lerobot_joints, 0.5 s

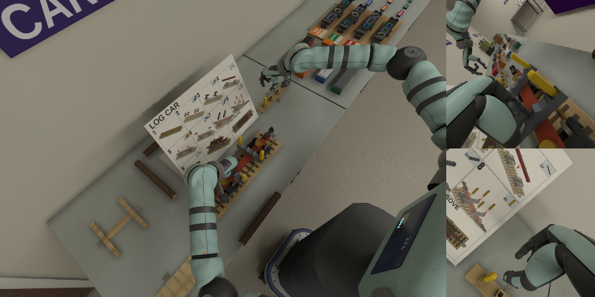R joints 83 62 -82 73 92 -54 47, 652 -304 991, 0 0 -100, 100 6 0, 13, tips 13 21 105, 13 58 105, 5 36 62. L joints 61 38 -46 79 118 -74 -31, 531 54 948, 5 -18 -98, -2 98 -18, 0, tips 18 -37 67, 14 -42 105, 5 -37 62. Torso joints 275. Base. Camera 301 310 1711, 36 -34 -87, -74 -67 -4
{"right_j1.pos": 83.0, "right_j2.pos": 62.3, "right_j3.pos": -81.9, "right_j4.pos": 73.2, "right_j5.pos": 92.1, "right_j6.pos": -53.9, "right_j7.pos": 47.5, "right_grip.pos": 16, "right_thumb_x.pos": 12.7, "right_thumb_y.pos": 21.3, "right_thumb_z.pos": 104.5, "right_index_x.pos": 12.9, "right_index_y.pos": 57.6, "right_index_z.pos": 105.4, "right_middle_x.pos": 5.0, "right_middle_y.pos": 36.4, "right_middle_z.pos": 62.0, "left_j1.pos": 60.6, "left_j2.pos": 38.0, "left_j3.pos": -46.2, "left_j4.pos": 79.1, "left_j5.pos": 118.4, "left_j6.pos": -74.4, "left_j7.pos": -31.4, "left_grip.pos": 0, "left_thumb_x.pos": 17.6, "left_thumb_y.pos": -37.2, "left_thumb_z.pos": 67.3, "left_index_x.pos": 14.2, "left_index_y.pos": -41.8, "left_index_z.pos": 105.0, "left_middle_x.pos": 5.0, "left_middle_y.pos": -36.8, "left_middle_z.pos": 62.3, "t1.pos": 275.2, "forward.pos": 0.0, "left.pos": 0.0, "turn_left.pos": 0.0}

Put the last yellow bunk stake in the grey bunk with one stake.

{"right_j1.pos": 80.4, "right_j2.pos": 60.1, "right_j3.pos": -82.3, "right_j4.pos": 69.4, "right_j5.pos": 89.2, "right_j6.pos": -51.3, "right_j7.pos": 48.8, "right_grip.pos": 16, "right_thumb_x.pos": 12.8, "right_thumb_y.pos": 21.2, "right_thumb_z.pos": 104.5, "right_index_x.pos": 12.7, "right_index_y.pos": 57.0, "right_index_z.pos": 105.4, "right_middle_x.pos": 5.1, "right_middle_y.pos": 36.3, "right_middle_z.pos": 62.0, "left_j1.pos": 60.3, "left_j2.pos": 37.3, "left_j3.pos": -46.6, "left_j4.pos": 78.3, "left_j5.pos": 117.8, "left_j6.pos": -74.2, "left_j7.pos": -32.0, "left_grip.pos": 0, "left_thumb_x.pos": 18.0, "left_thumb_y.pos": -37.3, "left_thumb_z.pos": 67.9, "left_index_x.pos": 12.2, "left_index_y.pos": -53.8, "left_index_z.pos": 107.1, "left_middle_x.pos": 5.0, "left_middle_y.pos": -36.8, "left_middle_z.pos": 62.2, "t1.pos": 274.7, "forward.pos": 0.0, "left.pos": 0.1, "turn_left.pos": 0.0}
